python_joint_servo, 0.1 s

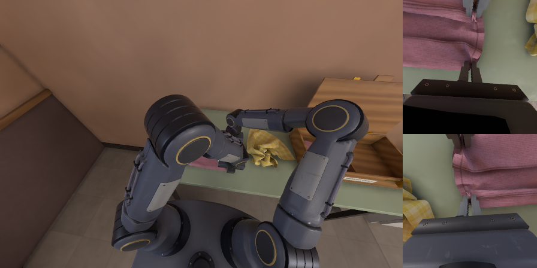R joints -4 46 20 96 -40 57 -133, 463 -75 16, -5 0 -100, -1 100 0, 7. L joints -62 49 -17 110 -19 31 65, 352 -78 16, 21 0 -98, 1 -100 1, 6. Torso joints 424. Base. Camera 46 11 651, 61 9 -78, 15 -99 0
right.servo_j([-0.067, 0.810, 0.349, 1.679, -0.690, 0.992, -2.327])
right.gripper.move(0.007)
left.servo_j([-1.084, 0.849, -0.298, 1.927, -0.326, 0.534, 1.140])
left.gripper.move(0.006)
torso.move(0.424)
base.move(0.000, 0.000, 0.000)

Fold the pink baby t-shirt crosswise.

right.servo_j([-0.064, 0.816, 0.347, 1.681, -0.694, 0.985, -2.330])
left.servo_j([-1.079, 0.855, -0.299, 1.929, -0.328, 0.525, 1.138])
left.gripper.move(0.008)
